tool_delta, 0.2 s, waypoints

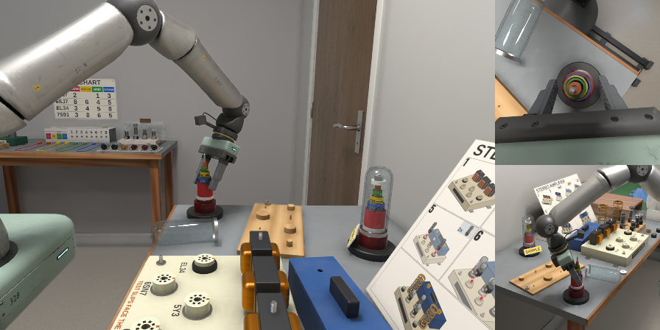R -108 231 844, -34 88 -32, -68 0 74, 59. Camera 1125, 0 21 98, 100 -2 0

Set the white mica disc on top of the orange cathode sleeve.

R512500481
